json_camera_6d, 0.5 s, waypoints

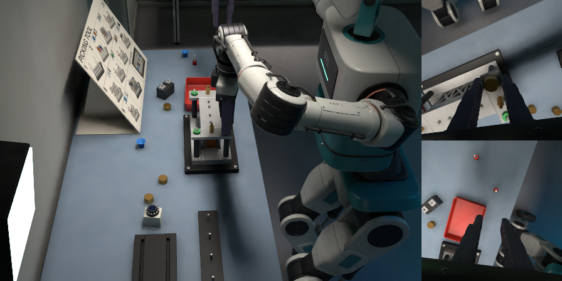R 37 -375 1587, -2 76 65, 98 -12 16, 32. L 45 -42 1326, -2 76 65, -20 64 -75, 34. Base. Camera 981, 2 -76 -65
{"right": {"position": [0.037, -0.375, 1.587], "rotation": [-0.202, -0.644, 0.738, 0.979, -0.120, 0.163], "gripper": 0.032}, "left": {"position": [0.045, -0.042, 1.326], "rotation": [0.980, 0.142, -0.137, -0.196, 0.637, -0.745], "gripper": 0.034}, "base": [0.000, 0.000, 0.000]}

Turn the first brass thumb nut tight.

{"right": {"position": [0.037, -0.375, 1.587], "rotation": [-0.202, -0.644, 0.738, 0.979, -0.120, 0.163], "gripper": 0.032}, "left": {"position": [0.045, -0.043, 1.326], "rotation": [0.793, -0.389, 0.468, 0.609, 0.527, -0.594], "gripper": 0.000}, "base": [0.000, 0.000, 0.000]}
